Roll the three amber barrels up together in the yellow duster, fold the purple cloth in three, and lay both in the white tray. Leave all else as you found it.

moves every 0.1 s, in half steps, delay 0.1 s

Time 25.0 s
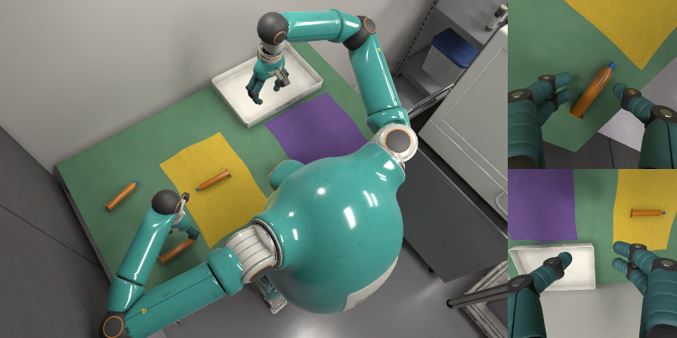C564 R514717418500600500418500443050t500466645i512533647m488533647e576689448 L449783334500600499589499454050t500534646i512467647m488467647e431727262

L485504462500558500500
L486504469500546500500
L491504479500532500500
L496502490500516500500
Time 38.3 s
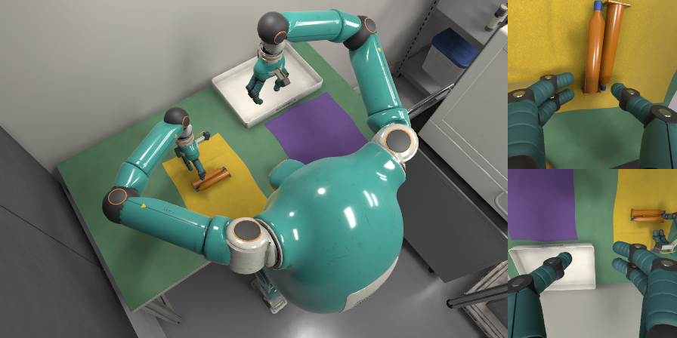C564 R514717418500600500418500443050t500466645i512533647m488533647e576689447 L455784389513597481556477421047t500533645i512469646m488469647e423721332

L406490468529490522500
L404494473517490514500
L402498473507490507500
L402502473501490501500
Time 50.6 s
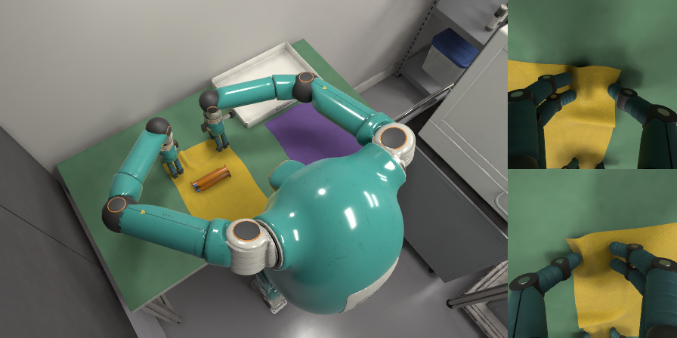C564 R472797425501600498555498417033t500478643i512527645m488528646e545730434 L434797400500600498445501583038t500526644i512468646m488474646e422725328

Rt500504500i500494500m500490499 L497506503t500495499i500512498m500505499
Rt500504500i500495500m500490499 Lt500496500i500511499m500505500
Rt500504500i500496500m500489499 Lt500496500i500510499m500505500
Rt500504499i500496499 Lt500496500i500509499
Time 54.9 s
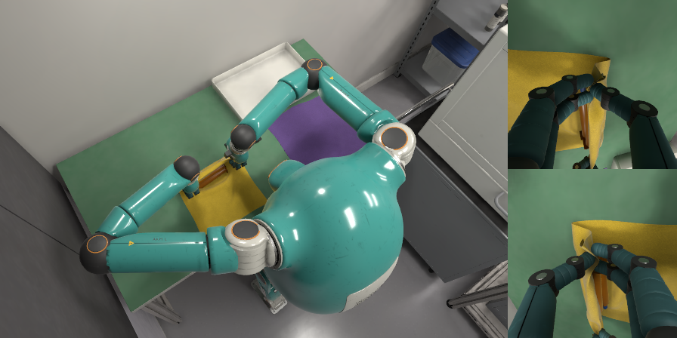C564 R489785400484596523553528420000t500495643i512507645m488506645e550722440 L451785374485596523447473580000t500506643i512493645m488494645e419713301

R501538496508500506500i500494498 L503536497508500506500
R500530500 L500528500506500503500
R500516503503500503500 L501516501
L500508500501500501500
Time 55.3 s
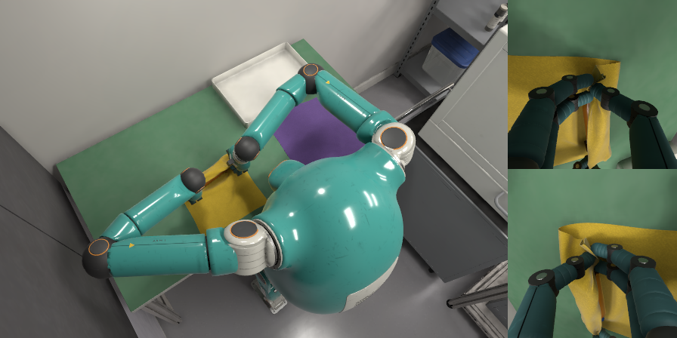C564 R489792399481594528552533421000t500495643i512506645m488506645e549725438 L451791373481594528448466579000t500506643i512493645m488494645e419717299

Lm500504499
R500502500
hold
hold
R501500499499500499500 L501498499499500499500
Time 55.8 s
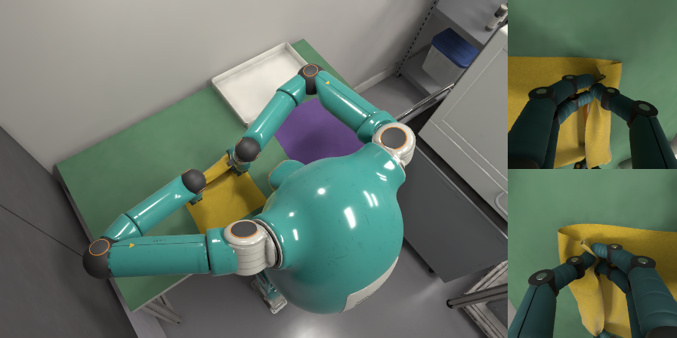C564 R489793399481594528552534421000t500495643i512506645m488506645e549726438 L451792373481594528448466578000t500506643i512493645m488495645e419718299

R504498496497500497500t500499500i500501500m500501500 L503498494497500497500t500501500i500500499m500498500
R509494489493500496500t500484502i500515501m500515501 L506496489493500496500t500516503i500485502m500483502
R512492480490500493500t500471502i500528501m500527501 L512492483490500493500t500528503i500473502m500471502
R517490475485500490500t500471502i500527501m500527501 L516488473485500490500t500528502i500473501m500473501
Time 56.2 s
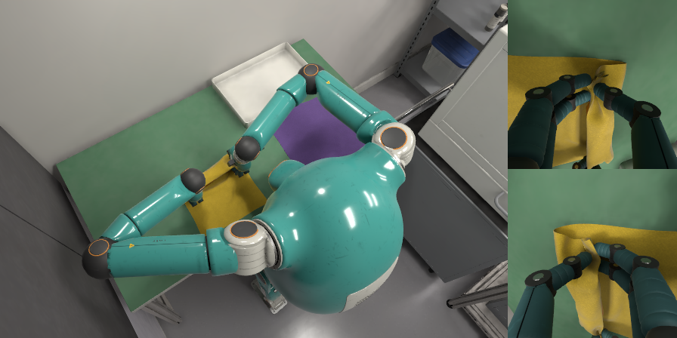C564 R491792397483595525552530420010t500486645i512513646m488513646e549726438 L452791372483595525447470579011t500515645i512486646m488486646e419717299

R520488469479500487500 L518488466479500487500
R525490465476500484500t500492500 L516490459475500485500
R526492464475500483500 L514492454473500484500
R522492468478500485500 L511492459478500485500
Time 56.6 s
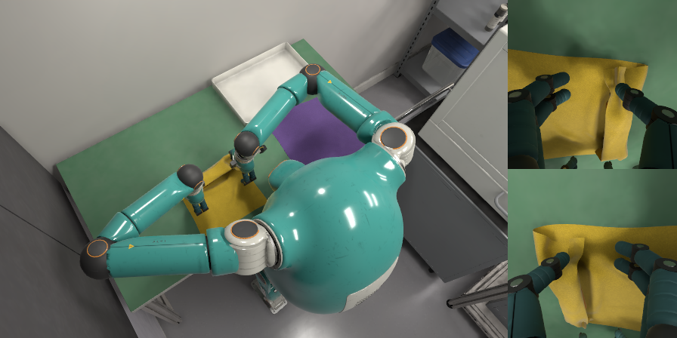C564 R496790390493599510555512417056t500463646i512536647m488536646e550727439 L456789364493599510445488583056t500538646i512464647m488465647e419714298

R515494478483500488500 L508494473483500488500
L504498487
R503500497 L501500496497500497500
hold
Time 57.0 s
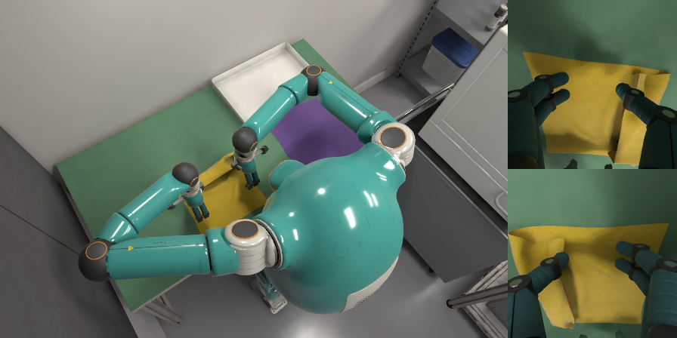C564 R498788386500600500555500417057t500462646i512536647m488536646e551728439 L458788358500600500445500583057t500538646i512464647m488464647e419712297

R500500500
B499500500
B490500500
L500500500 B475500500
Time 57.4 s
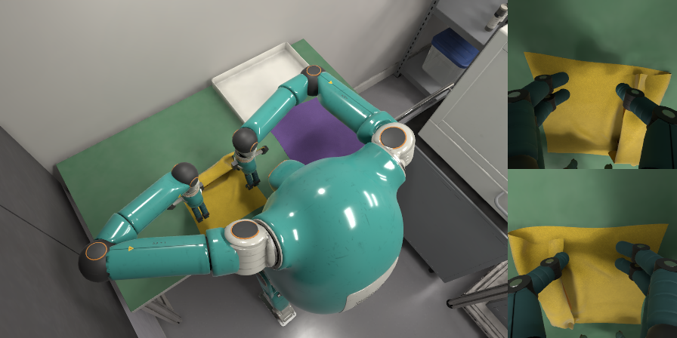C564 R499789386500600500555500417057t500462646i512536647m488536646e551728438 L458788358500600500445500583057t500538646i512464647m488464647e420712295

B461500500
B454500500
B456501500
B467501500
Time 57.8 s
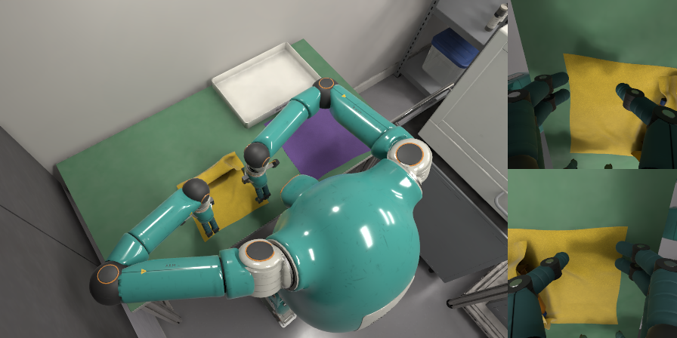C564 R508788372500600501555501417057t500462646i512536647m488536646e559728427 L468788344500600500445500583057t500538646i512464647m488464647e427712285

B485500500
hold
R497504508497500500500
R499502504
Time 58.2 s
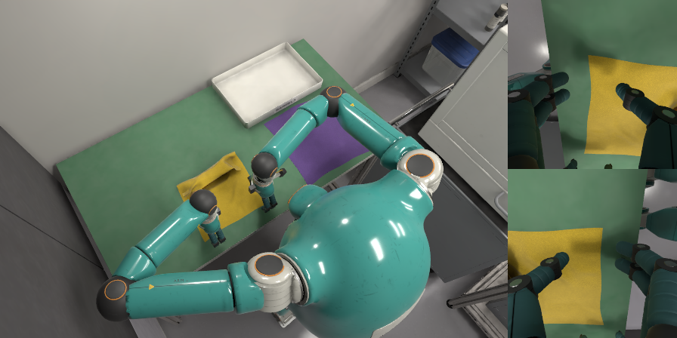C564 R512789367500600501555501417057t500462646i512536647m488536646e564728420 L471788339500600500445500583057t500538646i512464647m488464647e432712277

hold
hold
hold
hold
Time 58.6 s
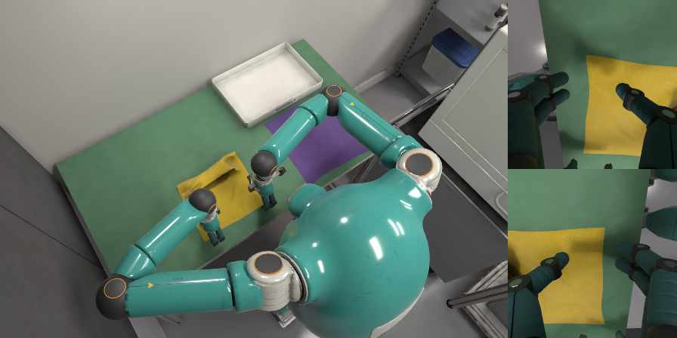C564 R511788367500600500555500417057t500462646i512536647m488536646e564729420 L471788339500600500445500583057t500538646i512464647m488464647e432712277

R500500500
hold
R500500500 L500500500
R497506503 L497506506
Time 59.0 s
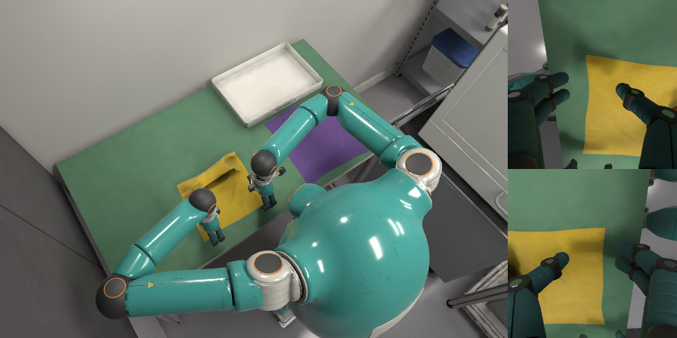C564 R512788367500600500555500417057t500462646i512536647m488536646e564729420 L471788339500600500445500583057t500538646i512464647m488464647e432712277

R494514506499500499500 L491512511499500499500
R490522507497500497500 L487522515497500497500
R490530507 L487530518
R491532505499500499500 L491532514499500499500
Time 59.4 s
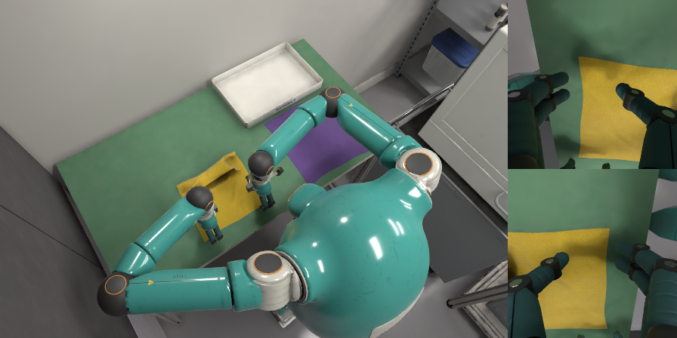C564 R510792368501600499555498417057t500462646i512536647m488536646e564730420 L469791342501600499445502583057t500538646i512464647m488464647e432714279

R496530504 L496530507
R500522503 L499522501
R500512500 L500512500
R500508500
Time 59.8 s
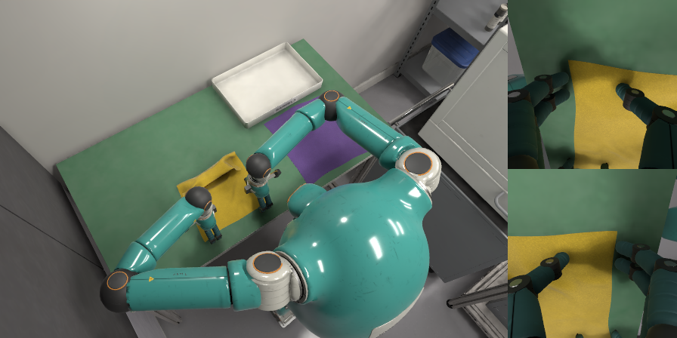C564 R509797369501600498555498417056t500463645i512536647m488536646e564733419 L468797343502600498445502583057t500538646i512464647m488464647e431718281

hold
hold
Rt500505500i500495500m500495500 L499506499t500495500i500505500m500505500
R500508500 L499508499
Lt500495500i500505500m500505500
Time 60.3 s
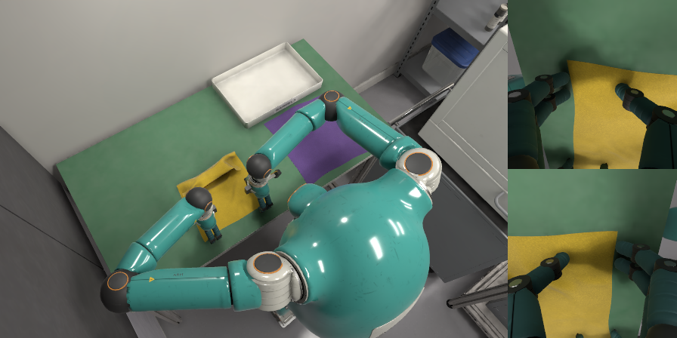C564 R509797369501600499555499417055t500463645i512535647m488535646e564733419 L468797343501600499445501583054t500537646i512466647m488466647e431718281

Rt500500501i500495500m500495500 L500506497496500499500t500495500i500505500m500505500
Ri500495500m500495500 Lt500495500i500505500m500505500
Ri500495500m500495500 Li500505500m500505500
Ri500495500m500495500 Lt500495500i500505500m500505500
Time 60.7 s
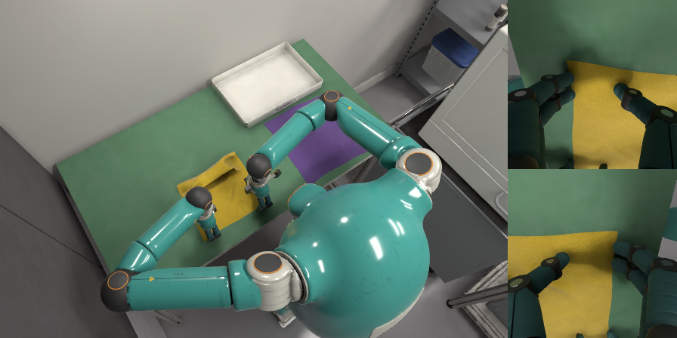C564 R509797369501600499555499417051t500463646i512532647m488531647e564733419 L468797344501600499445501583047t500535646i512471647m488472647e431718281

Ri500495500m500495500 Li500505500m500505500
Rt500501500i500495500m500495500 Li500505500m500505500
Ri500494500m500495500 Lt500499500i500505500m500505500
Rm500495500 Li500505500m500505500
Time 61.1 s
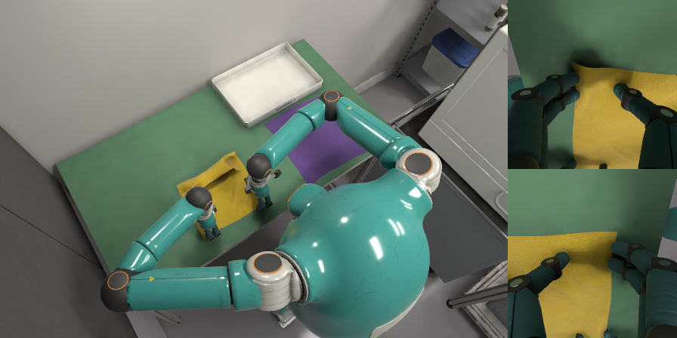C564 R509797369501600499555499417048t500463646i512530647m488526647e564733419 L467797344501600499445501583041t500535646i512477647m488477647e431718281

Rt500501500m500495500 Li500505500m500505500
Rt500501500m500495500 Lt500499500i500505500m500505500
Ri500494500m500495500 Lt500499500i500505500m500505500
Rm500495500 Li500505500m500505500
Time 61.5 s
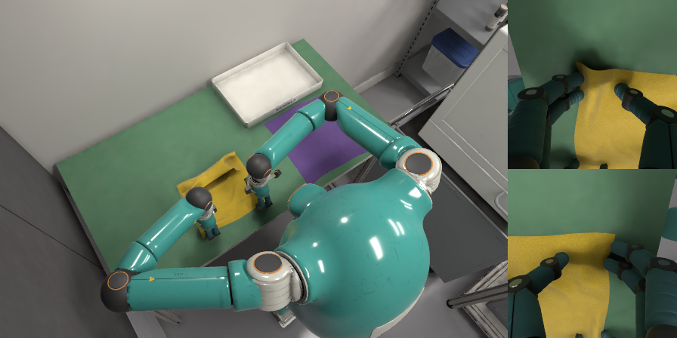C564 R509797369501600499555498417046t500462646i512530647m488520647e564733419 L468797344501600499445501583036t500536646i512483647m488483647e431718281

Ri500498499m500495500 Li500505500m500505500
Rt500501500m500495500 Lt500499500i500505500m500505500
Rm500495500 Li500506500m500506500
Rm500495500 Li500506500m500506500
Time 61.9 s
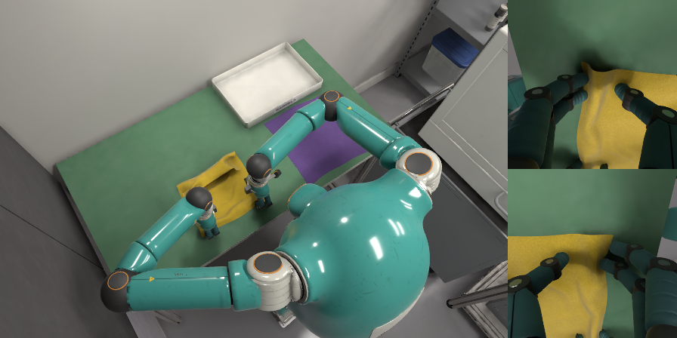C564 R509797369501600499555498417043t500462645i512528646m488516647e564733419 L468797343501600499445502583032t500537645i512488647m488487647e431718281

Rm500494500 Lt500499500i500506500m500507500
Lt500499500i500506500m500501499
Rt500501500m500494499 Li500506500
Rm500493499 L499508501i500502499m500504499
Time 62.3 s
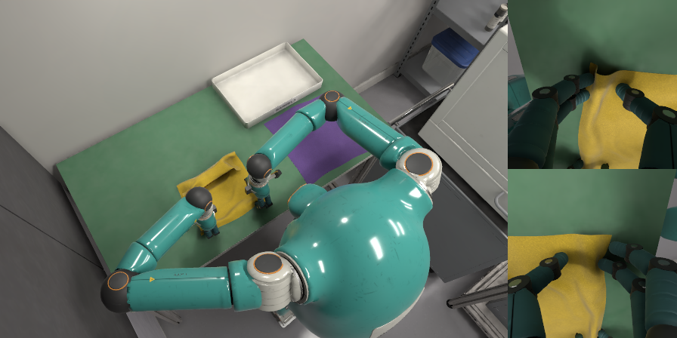C564 R509797369501600498555498417043t500461646i512528646m488514647e564733419 L468797343501600498445502583028t500538646i512494647m488490647e431718281

Lt500494499i500504497m500506498
Rt500501500 Lt500490498i500507496m500509497
R499510504500500500500m500493499 Lt500488498i500508496m500509496
Lm500506498
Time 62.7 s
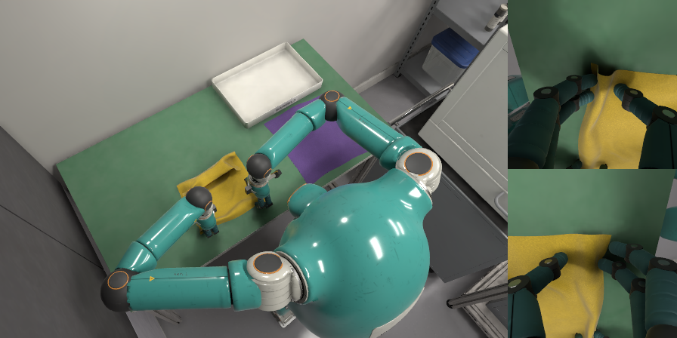C564 R509797368501600498555497417043t500461645i512528646m488514647e564733419 L468797344501600498445502583019t500534645i512499645m488497645e431719282

Lt500491499i500504499m500504499
Lt500493499i500504500m500503500
Rm500493499 Lt500493499m500504500
Lt500494499i500504500
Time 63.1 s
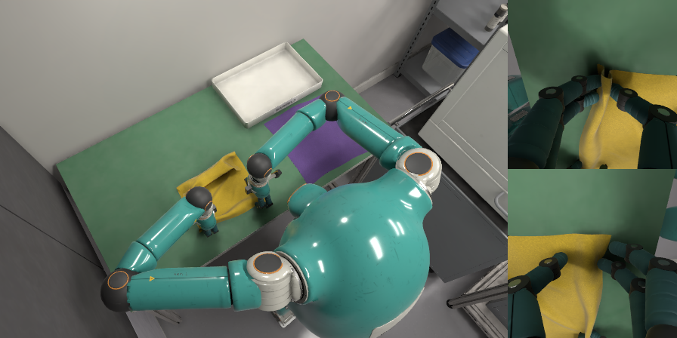C564 R510797368501600497556497417043t500461645i512528646m488513648e564734419 L468797344501600498445502583006t500527644i512505643m488502643e431719282

Rt500503500i500498500m500495498 Lt500494499m500504499
Rt500508499i500495499m500492497 Lt500494499m500504499
Rt500512498i500492498m500489495
Rt500512498i500492498m500490496 Lt500495499
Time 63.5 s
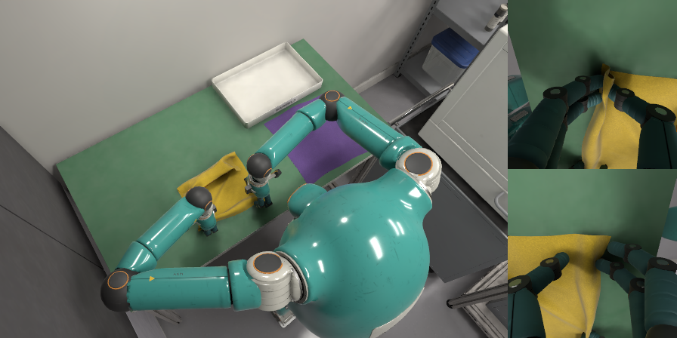C564 R509797369500600498555498417036t500464645i512525646m488509646e564734419 L468797344501600498445502583000t500523643i512507643m488507643e431719282

Rt500511499i500494499m500493498 Lt500495499
R503504494i500496500 L501502496
Rt500510499i500497500m500497500 Li500501499
Rt500509499i500496500m500497500
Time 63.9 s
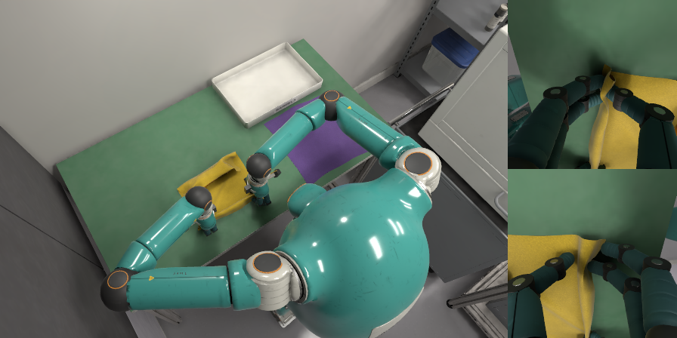C564 R509797369500600499555499417022t500470644i512518645m488500643e564733419 L468797344501600498445502583000t500521643i512507643m488507643e431719282

Rt500508499i500496500m500496500
Rt500508499i500496500m500496500
R504504496t500508499i500496500m500496500
Rt500508498i500496499m500496499 L500500497
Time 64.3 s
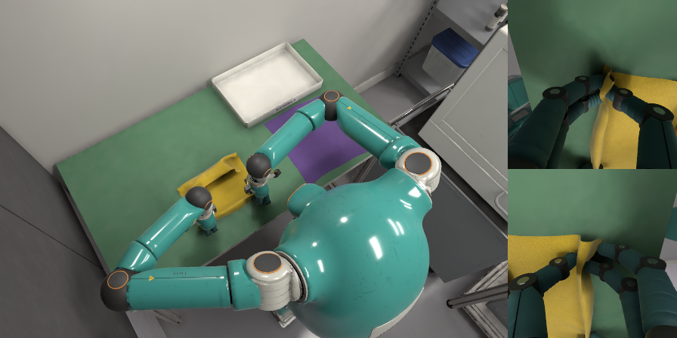C564 R509797369500600499555499417012t500475644i512513645m488496643e564733419 L468797344501600498445503583000t500521643i512507643m488507643e431719282

R503502497i500496499m500496499
Rt500506499 Lt500496499
Ri500497500
Rt500504500 L500500500
Rt500505499i500498500
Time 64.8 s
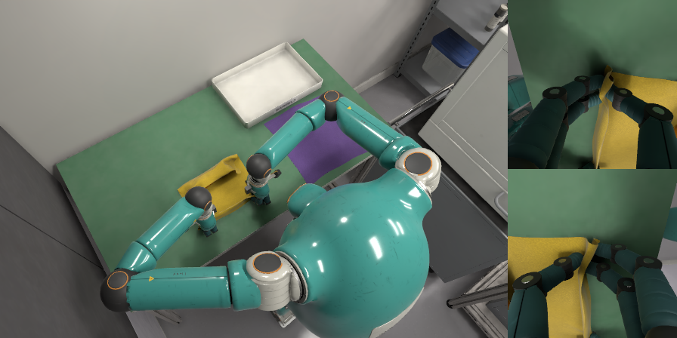C564 R509797369501600498555498417003t500481643i512509644m488494643e564734419 L468797343502600498445503583000t500520643i512507643m488507643e431719282

Ri500498500
Rt500505499i500498500
R500500500i500498500 L500500500
R497490503 L500490503501500501500
R494478508501500501500t500505498i500498500 L497478506
R490462518t500505498 L490460513504500501500
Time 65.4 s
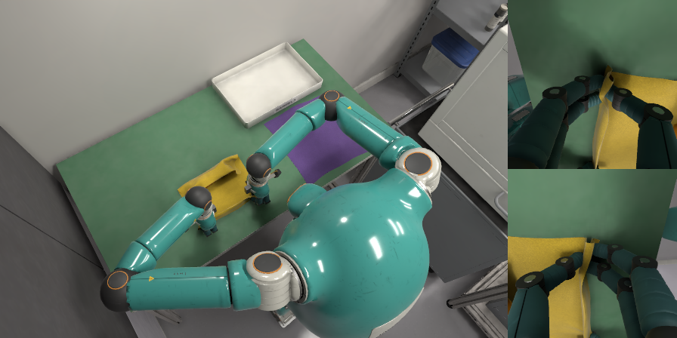C564 R509797369501600498555498417001t500483644i512506644m488495644e564733419 L468796343501600498445502583000t500520643i512507643m488507643e431718282

R484448527503500500500 L484448521
R478440532 L481442529501500501500
R475442535 L477444536
R474448542 L474448539
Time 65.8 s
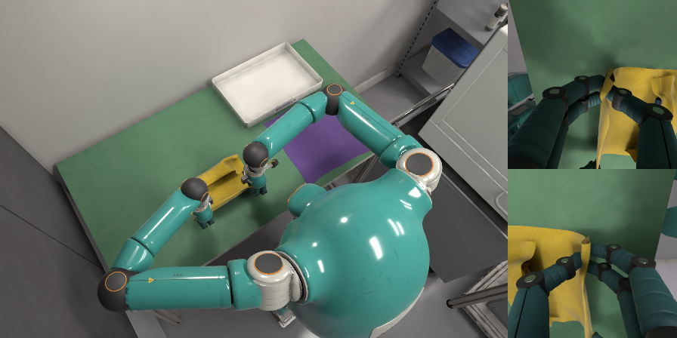C564 R506786374500600500555500417000t500483643i512505644m488495644e564726421 L465786348500600500445500583000t500520643i512507643m488507643e432713282

R469452546 L469452543
R468458550 L468460547e501486533
R465464553501500501500 L466466552
R464476557 L462476556
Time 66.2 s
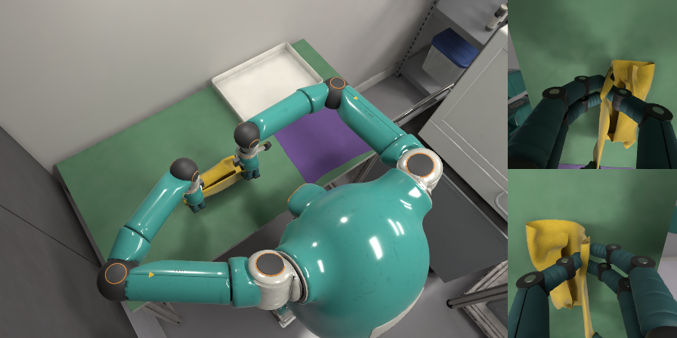C564 R499775384500600500555499417000t500483643i512504644m488495644e563720421 L459775357500600500445500583000t500520643i512507643m488507643e432710287

R462486559 L461484557
R459496559 L461496557
R461504560 L462506559
R464516557 L462520556
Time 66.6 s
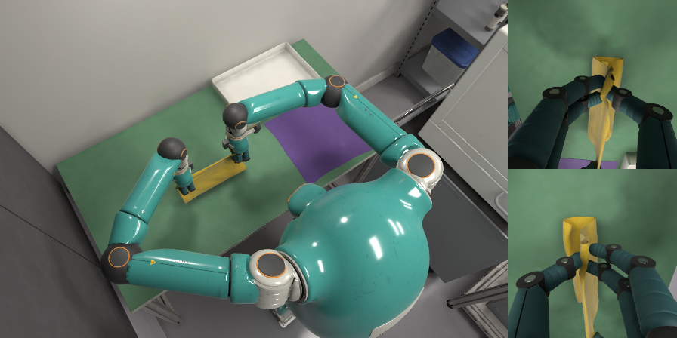C564 R491772396500600500556500417000t500483643i512504644m488495644e561717420 L451771369500600500445500583000t500520643i512507643m488507643e432711296

R465526556 L464526554
R469534546 L468532545
R475538538 L474538536
R481540529 L481540527
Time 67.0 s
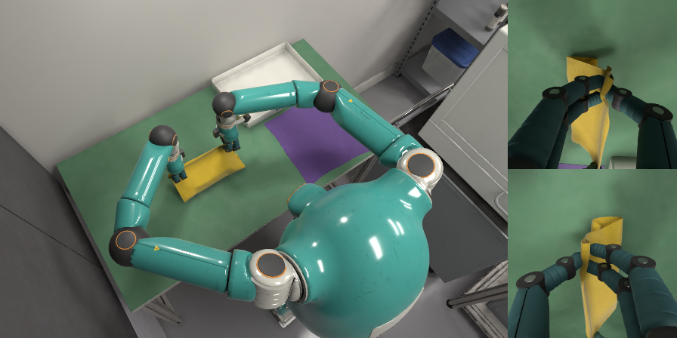C564 R483777408500600500556500417000t500483643i512504644m488495644e557720417 L443776380500600500445501583000t500520643i512507643m488507643e433715306

R487540521 L487542518
R493542513 L493544510
R497546506 L497544506
R500546500e499518496 L501544499
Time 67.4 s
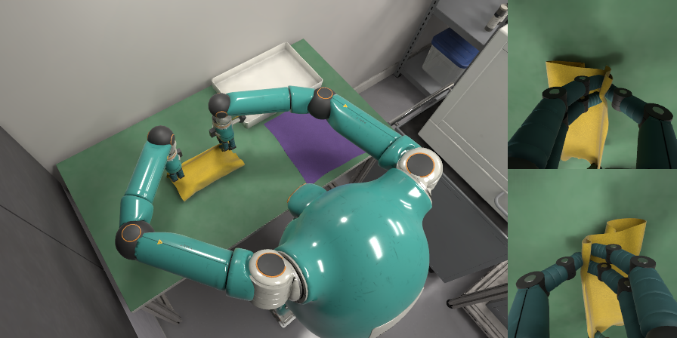C564 R480785413500600500556500417000t500483643i512504644m488495644e555724414 L440785385500600500445500583000t500520643i512507643m488507643e435720310

R504542493 L506542492
R506534492 L507534490
R504526493 L506526492
R503512497 L501512496
